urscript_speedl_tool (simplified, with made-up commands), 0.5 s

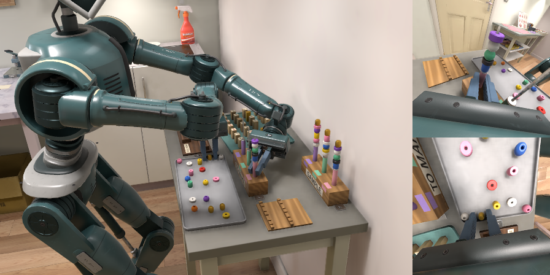R -27 658 1123, 0 100 0, -98 0 -18, 23. L 97 612 960, -47 34 -81, -86 0 50, 11. Base. Camera 1478, -3 47 88, 100 6 0

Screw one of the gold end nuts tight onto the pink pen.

right: speedl(in_tool([0.002, 0.001, -0.006, 0.00, 0.00, 0.00]), a=5)
right: rq_move(238)
left: speedl(in_tool([0.000, 0.000, 0.000, 0.00, 0.00, 0.00]), a=5)
left: rq_move(254)
set_base([0.000, 0.000, 0.000])
